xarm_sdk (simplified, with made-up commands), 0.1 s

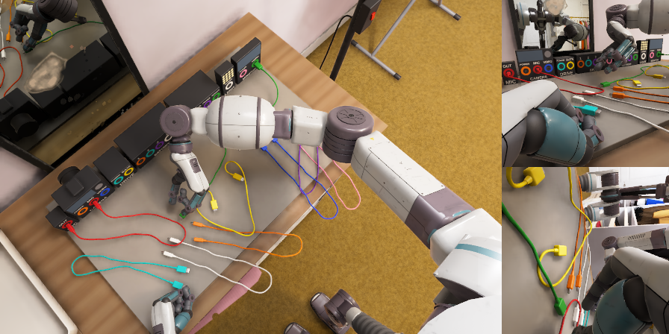R 676 75 68, -7 76 -64, -100 -7 2, 13, tips 22 35 153, 23 82 155, 9 54 92. L 484 238 -6, 14 -57 -81, -94 18 -29, 0, tips 48 -79 126, 30 -53 80, 8 -50 80. Base. Camera 374 84 1095, 22 -22 -95, -70 -71 0
right.set_servo_cartesian([676.2, 75.4, 67.6, 178.3, 49.9, -87.3])
right.set_gripper_position(93)
right.move_thumb(21.5, 34.6, 153.0)
right.move_index(22.8, 82.1, 155.1)
right.move_middle(8.9, 53.9, 92.4)
left.set_servo_cartesian([484.0, 237.8, -6.0, -160.7, -30.5, -110.8])
left.set_gripper_position(0)
left.move_thumb(47.8, -78.6, 126.4)
left.move_index(29.6, -52.9, 80.0)
left.move_middle(7.6, -49.9, 79.7)
base.move(0.0, 0.0, 0.0)

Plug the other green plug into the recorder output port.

right.set_servo_cartesian([672.4, 73.7, 60.6, 177.2, 50.0, -86.6])
right.set_gripper_position(88)
right.move_thumb(21.4, 34.6, 153.0)
right.move_index(23.2, 81.9, 155.0)
right.move_middle(8.9, 53.9, 92.5)
left.set_servo_cartesian([483.9, 237.3, -16.0, -161.0, -32.1, -110.7])
left.move_thumb(46.5, -79.1, 125.7)
left.move_index(29.7, -52.7, 79.8)
left.move_middle(7.6, -49.3, 81.7)
